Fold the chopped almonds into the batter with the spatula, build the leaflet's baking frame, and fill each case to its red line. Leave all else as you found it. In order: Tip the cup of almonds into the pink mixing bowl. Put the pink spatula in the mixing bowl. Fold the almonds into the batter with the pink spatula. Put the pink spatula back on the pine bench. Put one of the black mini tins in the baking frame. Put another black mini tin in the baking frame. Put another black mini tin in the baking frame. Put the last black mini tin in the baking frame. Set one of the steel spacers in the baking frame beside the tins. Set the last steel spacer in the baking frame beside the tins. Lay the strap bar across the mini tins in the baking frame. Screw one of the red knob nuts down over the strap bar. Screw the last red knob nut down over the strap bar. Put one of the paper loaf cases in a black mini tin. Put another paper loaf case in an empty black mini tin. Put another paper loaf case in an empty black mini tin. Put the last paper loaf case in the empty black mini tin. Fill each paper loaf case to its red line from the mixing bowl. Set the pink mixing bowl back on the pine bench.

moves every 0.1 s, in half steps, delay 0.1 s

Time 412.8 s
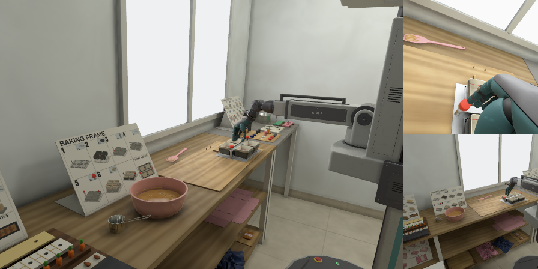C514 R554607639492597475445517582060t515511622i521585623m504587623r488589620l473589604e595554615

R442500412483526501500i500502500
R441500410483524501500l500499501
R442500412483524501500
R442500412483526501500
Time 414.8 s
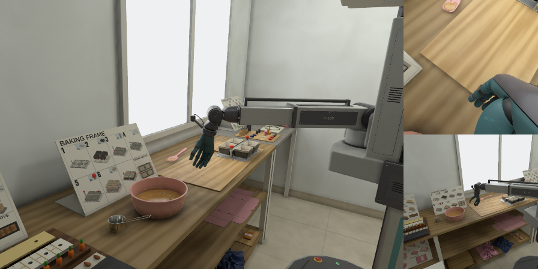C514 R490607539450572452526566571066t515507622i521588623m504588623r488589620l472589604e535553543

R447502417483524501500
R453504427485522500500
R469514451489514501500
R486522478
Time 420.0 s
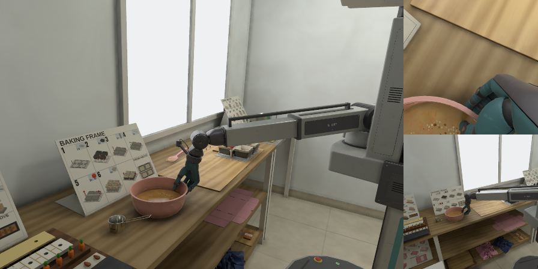C514 R477629518442566453537573557019t515536622i521571623m504570623r488563620l472557608e523573529

Rt500504500
hold
Rt500504498i500496500m500497499r500501500l500507501
Rt502517492i500488498m500492498r500499499l500512501
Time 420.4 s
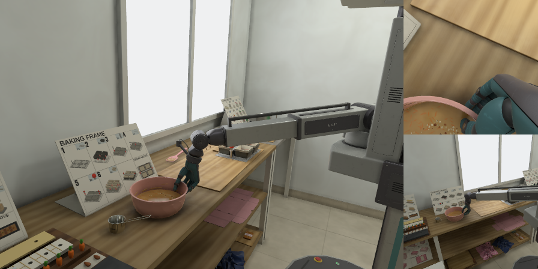C514 R477629518442566453537573557016t515540622i521572623m504570624r488563620l472554607e523573529

Rt504528483i500481495m500488496r500497499
Rt504529482i499479494m500487495r500496499
R501492502t503523486i499479494m500486495r500495499
R501478502t502520489m500486495
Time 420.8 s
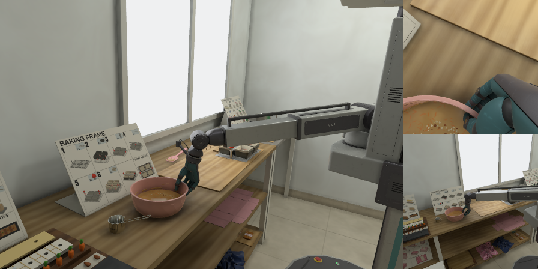C514 R477629518442567454538572558005t516549617i521568623m504568623r487562619l472566608e522572528

R501460502r501496499
R501442502t503519489r501497499
R503424503
R503412503t502519489r500496498
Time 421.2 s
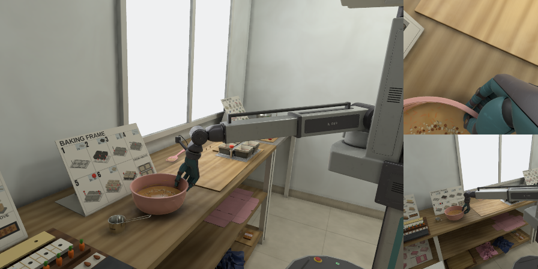C514 R477621518443568454539571558005t516548618i521568623m504568623r488563619l472566608e522563528

R502406504
R501406502t502518490r501494498
R502404504
R504402509495498504500
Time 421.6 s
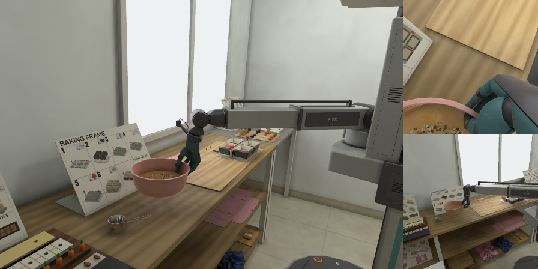C514 R477605518443568454539571558005t516548618i521568623m504568623r487563619l472566608e523551528

R512412527
R523432551497498503500
R532456571498498501500
R537478580500498500500
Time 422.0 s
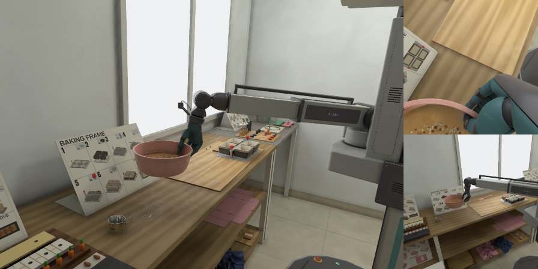C514 R480588523443569454538571559005t516548618i521567623m504568623r488563619l472566608e525536533

R538492584500498500500
R541496585500498500500t502518490m501486494r500494498
R539494586500498500500
R540494587500498500500t502517491
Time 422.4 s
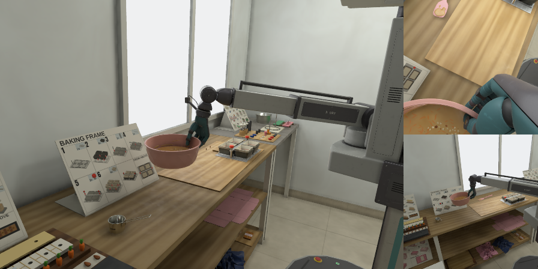C514 R489586543446572456539568563005t516548618i521567623m504568623r488562619l472566608e533534550

R539494586500498500500
R541494585500498500500
R539494586502498499500
R540494587502498499500
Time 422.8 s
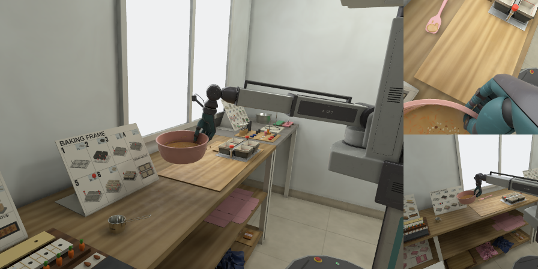C514 R497586561449575457539564566005t516548618i521567623m504567622r487562619l472566608e540534564

R539494586500498500500
R541494585500498500500
R541494585500498500500t501517492
R542494587500498500500
